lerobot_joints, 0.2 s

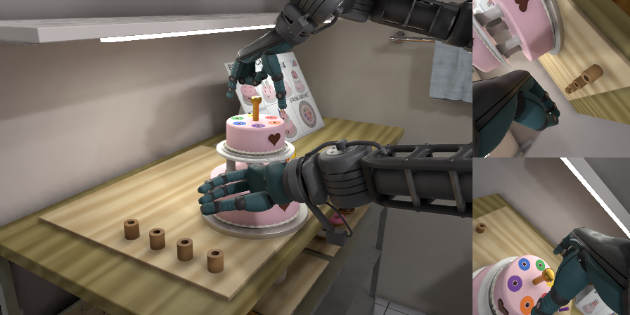R joints 104 14 -95 88 -117 102 -86, 585 -31 1118, 1 -15 -99, 89 -44 8, 68, tips 15 -10 123, 15 103 124, 6 44 75, -10 40 66. L joints 77 58 -98 108 -1 -23 -8, 656 198 994, 96 17 -23, -12 96 25, 0, tips 14 -42 124, 22 -51 126, 4 -51 125, -13 -51 122. Torso joints 356. Base. Camera 597 780 1288, 3 -94 -34, -100 -3 0
{"right_j1.pos": 103.9, "right_j2.pos": 13.9, "right_j3.pos": -95.0, "right_j4.pos": 88.0, "right_j5.pos": -116.8, "right_j6.pos": 101.6, "right_j7.pos": -86.4, "right_grip.pos": 71, "right_thumb_x.pos": 15.0, "right_thumb_y.pos": -9.8, "right_thumb_z.pos": 123.3, "right_index_x.pos": 15.2, "right_index_y.pos": 103.0, "right_index_z.pos": 124.4, "right_middle_x.pos": 6.0, "right_middle_y.pos": 43.5, "right_middle_z.pos": 74.7, "right_ring_x.pos": -10.2, "right_ring_y.pos": 40.0, "right_ring_z.pos": 66.2, "left_j1.pos": 77.4, "left_j2.pos": 58.1, "left_j3.pos": -98.4, "left_j4.pos": 107.9, "left_j5.pos": -0.6, "left_j6.pos": -23.3, "left_j7.pos": -8.1, "left_grip.pos": 0, "left_thumb_x.pos": 14.4, "left_thumb_y.pos": -41.8, "left_thumb_z.pos": 124.3, "left_index_x.pos": 21.6, "left_index_y.pos": -51.2, "left_index_z.pos": 125.8, "left_middle_x.pos": 4.1, "left_middle_y.pos": -50.9, "left_middle_z.pos": 125.0, "left_ring_x.pos": -13.0, "left_ring_y.pos": -51.3, "left_ring_z.pos": 121.7, "t1.pos": 355.7, "forward.pos": 0.0, "left.pos": 0.0, "turn_left.pos": 0.0}

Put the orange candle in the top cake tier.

{"right_j1.pos": 104.7, "right_j2.pos": 16.2, "right_j3.pos": -94.8, "right_j4.pos": 90.3, "right_j5.pos": -116.2, "right_j6.pos": 102.1, "right_j7.pos": -87.4, "right_grip.pos": 47, "right_thumb_x.pos": 14.9, "right_thumb_y.pos": 6.0, "right_thumb_z.pos": 124.8, "right_index_x.pos": 14.5, "right_index_y.pos": 88.7, "right_index_z.pos": 125.7, "right_middle_x.pos": 6.1, "right_middle_y.pos": 43.6, "right_middle_z.pos": 75.3, "right_ring_x.pos": -10.2, "right_ring_y.pos": 40.0, "right_ring_z.pos": 65.8, "left_j1.pos": 77.3, "left_j2.pos": 58.1, "left_j3.pos": -98.3, "left_j4.pos": 107.9, "left_j5.pos": -0.6, "left_j6.pos": -23.4, "left_j7.pos": -8.1, "left_grip.pos": 0, "left_thumb_x.pos": 15.6, "left_thumb_y.pos": -45.5, "left_thumb_z.pos": 123.5, "left_index_x.pos": 20.6, "left_index_y.pos": -47.5, "left_index_z.pos": 124.6, "left_middle_x.pos": 4.1, "left_middle_y.pos": -50.5, "left_middle_z.pos": 124.8, "left_ring_x.pos": -13.0, "left_ring_y.pos": -51.3, "left_ring_z.pos": 121.7, "t1.pos": 355.7, "forward.pos": 0.0, "left.pos": 0.0, "turn_left.pos": 0.0}
